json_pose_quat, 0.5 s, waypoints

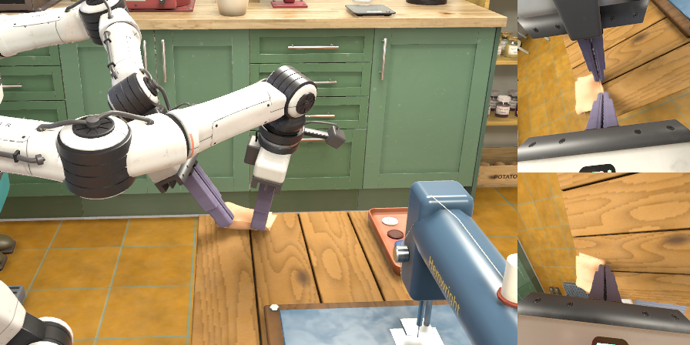R 577 -160 826, -12 28 -95, -37 -90 -22, 2. L 519 -142 828, 53 -3 -85, -37 -91 -20, 2. Camera 389 -1086 1325, 18 90 -40, 98 -20 0
{"right": {"position": [0.577, -0.160, 0.826], "rotation": [0.130, -0.971, 0.181, 0.084], "gripper": 0.002}, "left": {"position": [0.519, -0.142, 0.828], "rotation": [0.047, -0.937, 0.212, -0.273], "gripper": 0.002}}

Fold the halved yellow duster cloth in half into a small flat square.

{"right": {"position": [0.579, -0.196, 0.823], "rotation": [0.073, -0.969, 0.217, 0.092], "gripper": 0.021}, "left": {"position": [0.522, -0.173, 0.825], "rotation": [-0.018, -0.937, 0.226, -0.267], "gripper": 0.024}}
